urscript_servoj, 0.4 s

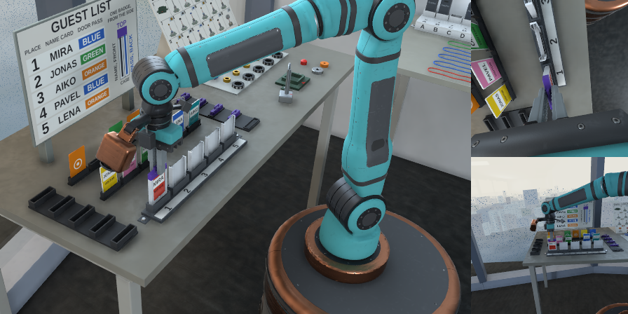R joints -47 0 106 0 74 -38, 467 431 899, 0 0 -100, -100 9 0, 9. Camera -102 1331 1666, 32 -76 -57, -91 -42 6
servoj([-0.8154, 0.0082, 1.8454, 0.0007, 1.2852, -0.6683])
rq_move(233)

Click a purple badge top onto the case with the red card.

servoj([-0.8152, 0.0122, 1.8633, 0.0006, 1.2634, -0.6684])
rq_move(255)
